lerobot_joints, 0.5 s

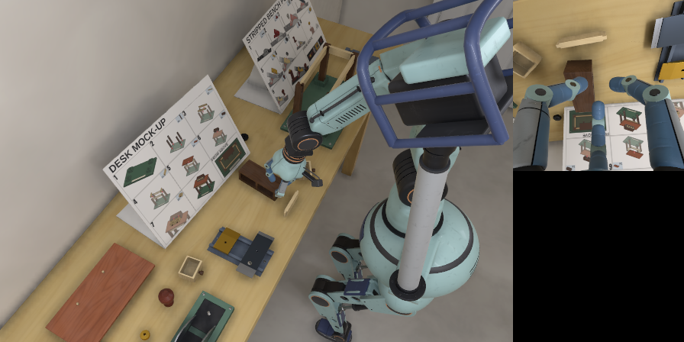R joints -26 -8 136 -16 34 -12, 297 126 124, 20 1 -98, 63 77 13, 32, tips 0 -24 147, 21 12 146, -21 12 147. Torso joints 226. Base. Camera 15 799 1167, 28 -52 -80, -88 -47 1
{"j1.pos": -26.5, "j2.pos": -8.3, "j3.pos": 135.7, "j4.pos": -16.4, "j5.pos": 34.2, "j6.pos": -11.6, "grip.pos": 22, "thumb_x.pos": 0.0, "thumb_y.pos": -24.1, "thumb_z.pos": 147.0, "index_x.pos": 20.8, "index_y.pos": 12.1, "index_z.pos": 146.4, "middle_x.pos": -20.6, "middle_y.pos": 11.6, "middle_z.pos": 146.8, "t1.pos": 226.3, "forward.pos": 0.0, "left.pos": 0.0, "turn_left.pos": 0.0}

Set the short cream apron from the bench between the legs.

{"j1.pos": -24.5, "j2.pos": -7.4, "j3.pos": 136.8, "j4.pos": -14.1, "j5.pos": 34.7, "j6.pos": 6.3, "grip.pos": 22, "thumb_x.pos": 0.0, "thumb_y.pos": -24.0, "thumb_z.pos": 147.0, "index_x.pos": 20.4, "index_y.pos": 12.3, "index_z.pos": 146.0, "middle_x.pos": -20.5, "middle_y.pos": 11.5, "middle_z.pos": 146.8, "t1.pos": 226.3, "forward.pos": 0.0, "left.pos": 0.0, "turn_left.pos": 0.0}
